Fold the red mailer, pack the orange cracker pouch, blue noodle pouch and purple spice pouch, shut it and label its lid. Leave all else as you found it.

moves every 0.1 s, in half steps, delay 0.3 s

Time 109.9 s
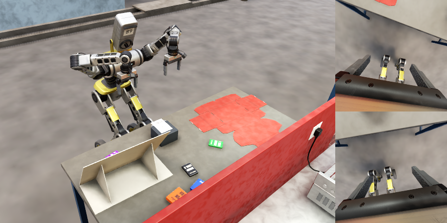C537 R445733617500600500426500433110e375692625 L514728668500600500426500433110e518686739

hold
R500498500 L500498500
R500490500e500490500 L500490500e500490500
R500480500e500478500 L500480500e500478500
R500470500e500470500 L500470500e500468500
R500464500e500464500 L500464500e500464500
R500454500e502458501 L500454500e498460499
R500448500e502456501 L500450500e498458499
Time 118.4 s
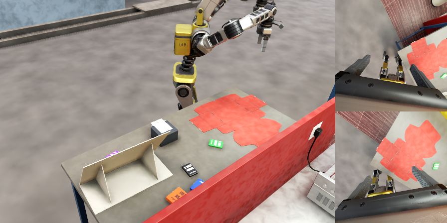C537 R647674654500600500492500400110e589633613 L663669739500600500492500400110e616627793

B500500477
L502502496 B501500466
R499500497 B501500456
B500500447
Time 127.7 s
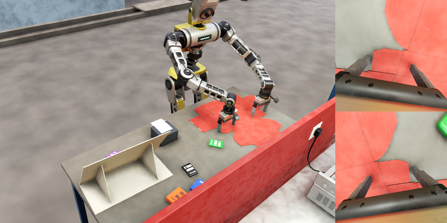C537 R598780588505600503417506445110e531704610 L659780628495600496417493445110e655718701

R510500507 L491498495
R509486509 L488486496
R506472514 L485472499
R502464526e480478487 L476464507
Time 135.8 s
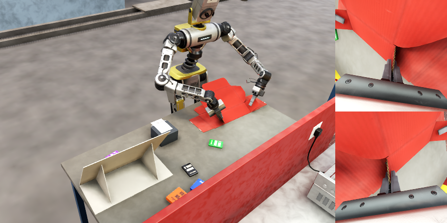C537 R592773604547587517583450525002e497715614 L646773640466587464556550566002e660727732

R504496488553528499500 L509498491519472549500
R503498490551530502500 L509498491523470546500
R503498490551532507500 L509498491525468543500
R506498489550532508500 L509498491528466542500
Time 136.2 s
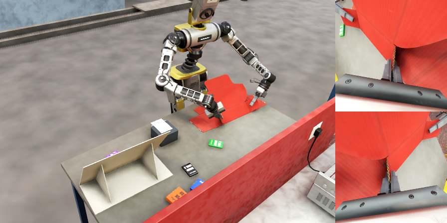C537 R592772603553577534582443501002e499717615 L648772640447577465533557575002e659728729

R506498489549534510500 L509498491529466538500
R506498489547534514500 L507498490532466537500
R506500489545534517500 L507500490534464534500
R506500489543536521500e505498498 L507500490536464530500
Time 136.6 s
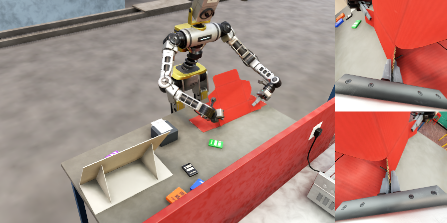C537 R592771600561562550579453462002e503720616 L650771638430562464496547588002e657728722

R506502492542538523500 L507502490537462529500
R505502491540538523500 L506502489538462527500e502500510
R503502495526526519500 L504502493527474517500
R503500499511510508500 L502500496512488507500
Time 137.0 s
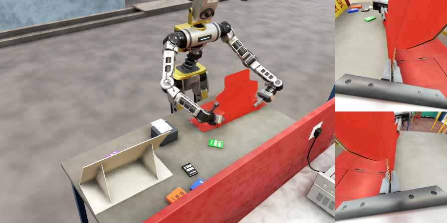C537 R593771598568550553569480430002e506721617 L652771637424550459463520591002e656728719

hold
R502500501499500502500
hold
hold
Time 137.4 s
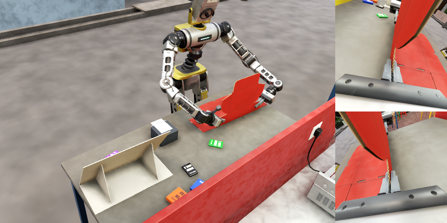C537 R594771597572548550555504417002e505722617 L653771635426548453445496583002e656728720

R500502500503518506500 L498502499507482499500
R501502503510544515500 L496502500517456502500
R501502507510560519500 L494500503521440502500
R501502507506562519500e424476507 L492500502519438499500
R501500507503552515500 L493500501515448497500
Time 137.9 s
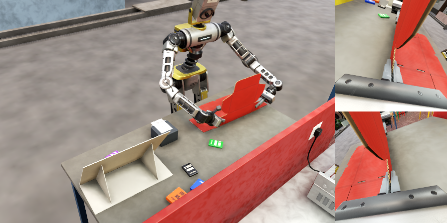C537 R594771596573548549553505416002e503722617 L653771635426548452443495582002e656729723

R501502507501536512500 L493500501509462496500
R502502505500528509500e487464482 L494500499506472497500
R502502505498526508500 L494502499506474497500
R502502505500524509500e496476486 L494502499506474497500
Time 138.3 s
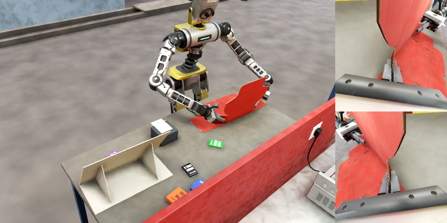C537 R594771598582555515508516402002e487718619 L652771636453555431413484546002e654733741

R501502507498522508500 L493502501505476496500
R502502508499522506500 L493502501505476496500
R505502507499524506500e497546532 L494502499505476496500
R506502506496524507500e501558541 L494502499503478495500
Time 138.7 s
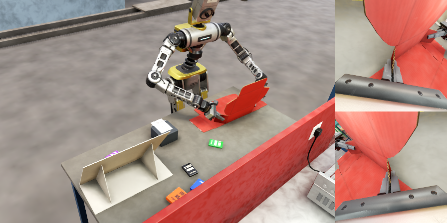C537 R594770598581559498486516402002e485712616 L651770635471559425405485525002e654733747

R506504506497524505500e505556541 L492502498503478495500
R507504508496532507500e517572557 L489504499504468493500
R507504508494544511500e535588575 L488504498506454492500
R507504508493554512500e556586577 L488504498507446490500
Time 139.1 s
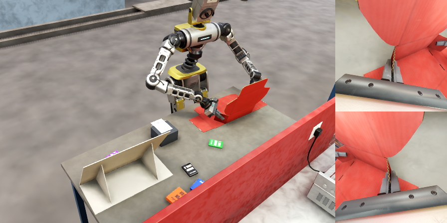C537 R595770599577561481467513407002e483720623 L650770636487562423401487506002e650736750

R510504507493560512500e577574568 L489504494507442490500
R511504506493562512500 L490504493507438490500
R511504506493564512500 L489504494507436490500e391526433
R504504505497540510522 L492504498506460494522
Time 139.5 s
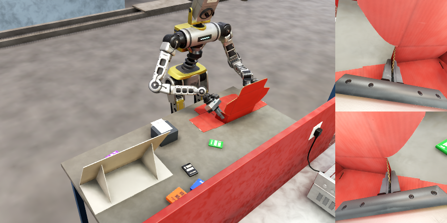C537 R595770601562564455438506422002e490737637 L648770636517565426404494473002e634746747

R493502501504488500500 L499502506503512504500
R482498500510448494524 L505498516499552511527
R476492503514436494500 L508492523499566515500
R472490501515434497511 L509490525502566517511
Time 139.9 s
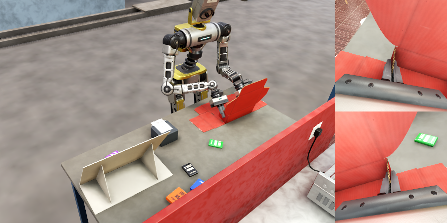C537 R597770602534565432411498454002e509747649 L646770635549565442422502437002e613752736

R468488497515436501500 L515488531506564514500
R460486495516440504503 L521486534510560512503
R455482492516444508500 L528482537517556511500
R448478483517450516493 L532478542521550511493
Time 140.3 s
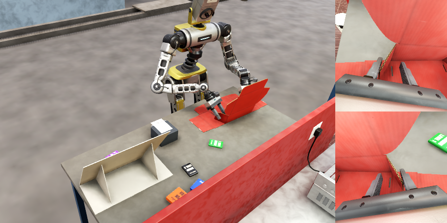C537 R592769603559569458437506422049e489738638 L648769639516569429404494473049e634746748

R441470480521458525500 L539470546531544510500
R443464483523466530500 L539466546536534508500
R464474490514480521500 L525474529525520504500
hold
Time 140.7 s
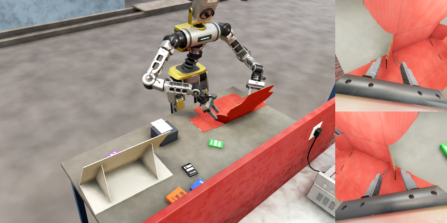C537 R584766602565575488468513406052e478719624 L652766646485575435401487508052e655731753

R497500501501498503500
hold
hold
hold
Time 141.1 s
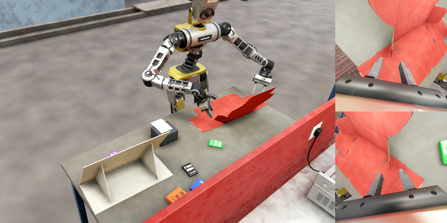C537 R575760599553584510485521403045e479712620 L658760653470584456405479525045e662724748

R508508472507488504500 L521506482506510506500
R517514446512478507500 L540512463511522508500
R523516435516474508500 L549516451513528509500
R523514440516472508500 L547514455513528509500
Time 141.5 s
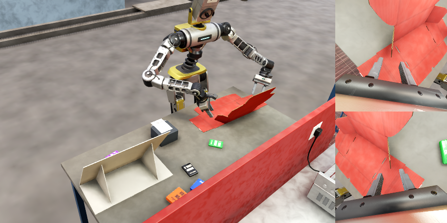C537 R575760599553584510485521403045e479712619 L658760653470584456405479525045e662724748

R518510449512476507500 L543510462513524509500
R515510451511480506500 L538510466511520508500
R519512465509482500503 L524512468504518509503
R535516498508488484500 L489518469488512514500
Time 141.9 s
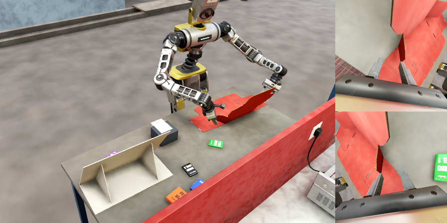C537 R580763585543585531504532405045e497714613 L669763643455585472415468541045e663721727

R546522529510494469505 L457524470475506521505
R544522541509500462500 L443522474469500524500
R538518543508504459506 L444516482466496525506
R530512545507506456500 L445512493464494524500
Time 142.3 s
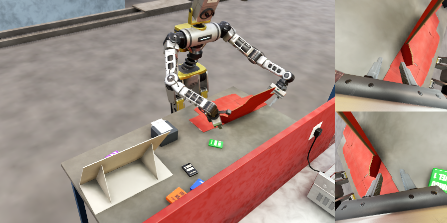C537 R585766581542581541515538409048e513713611 L671766637446581478423462551048e661715709

R525506547506510458505e458546537 L448508500464490524505
R525506543506512463500 L453506495468488522500
R529504536507512470500 L456504488474490518500
R533504531505508482500 L458504482484494512500
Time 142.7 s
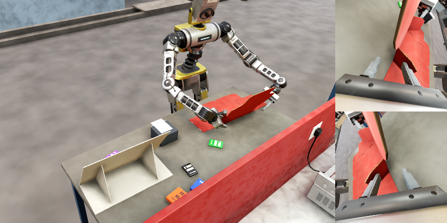C537 R594770592567559545527537411064e510723618 L657770633432559456429463560064e656725715

R532502529498506490480 L459502483491494504480
R524500527491510495500 L465498488492488494500
R513498523487516495475 L475498496492484489466
R505498507487514495500 L490498497492486489500
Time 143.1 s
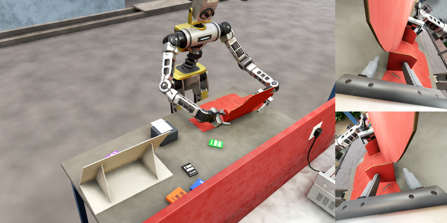C537 R600770599580543541527536411062e505730624 L648770630429543444429464561064e650734721

R503502495490508497490 L503502495491492491490
R503504486490506497490 L511506492492494494490
R503504490493504496515 L510506494496496495513
R498502504498500499500 L502504501499498497500
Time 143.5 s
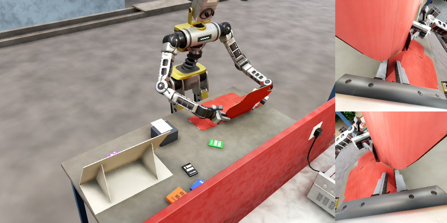C537 R603770602585544530520527406015e500734629 L644770629438544435421473556016e646739729

R497498514502496501522 L492498507499504502521
R496496516504492500500 L488494510502508505500
R496498507508490502510 L494496508505510507511
R496498498510488503500 L503500504507510508500
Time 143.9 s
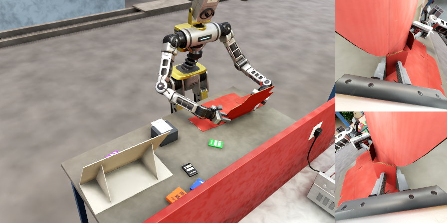C537 R603771601586543527519523405030e499734630 L645771629440544433420477556029e645740730

R492500494510488503500 L509500505507510508500
R484500487508492502500 L518500509506508506500
R476500481505496503500 L526500514505504503500
R469498477505500503500 L534500518505502503500
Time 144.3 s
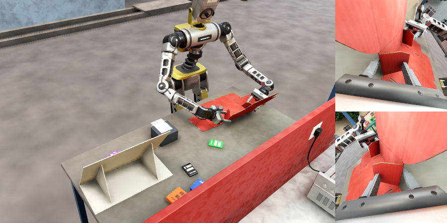C537 R602770603583542537526529408060e501733628 L644770630433542439426470560061e646738727

R472500481 L531500519
R483502489502500501500 L517500511502500501500
hold
hold
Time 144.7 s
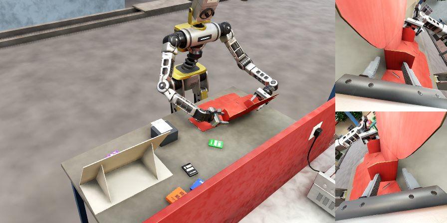C537 R597770599581542541528534410060e502732626 L649770633430542442429466562060e649736725

hold
hold
R476492519493496510500e459486496 L493490530511490497500
R450482539484492517500 L488480561522480493500
R436478552480490521500 L481474578528476490500
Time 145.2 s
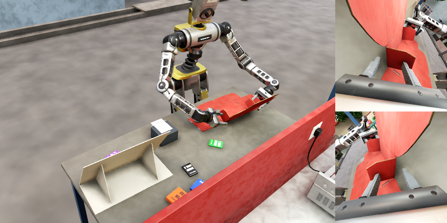C537 R595770598581542541528534410060e502731626 L651770634430542443429465561061e650735725

R438482562475488525500 L473476576533472488500e515480612
R446488571472484531500 L463478566539468487504e518470594
R461496586468482535500 L451482546544464485500e515474553
R482502594463480539500 L441490521547462484500e510490503
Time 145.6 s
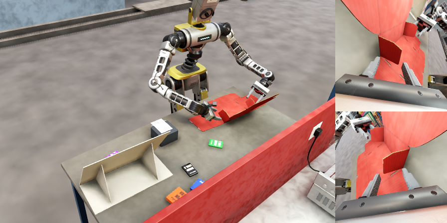C537 R585767606572557539529527408060e489727626 L648766647442556441419461544060e651736742

R497510600461478543500 L436496500550458483500e502510454
R506514599460478542500 L439502488552456483503
R511514594461480538500 L443504479550456483500
R514514584465484536500 L451510472545460483500
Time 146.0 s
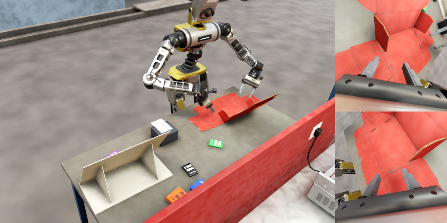C537 R578766625548583529536512408060e480719624 L637763655465580452407464507064e654731754

R517516575471486530500 L464520461540464485500
R520516565476488524500 L474528450534470487500
R523518555482490520500 L483536439528476490500
R523520546487492516500 L491540436524480493500
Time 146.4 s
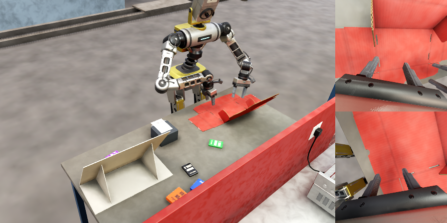C537 R580769645520598509547498412060e497725621 L626765650488596476408480467067e650736732

R522522539489494512500 L497540442520482492500
R515522531492496507500 L498538456514488494500
R508522515496498503500 L499536477
R500524504 L501534494
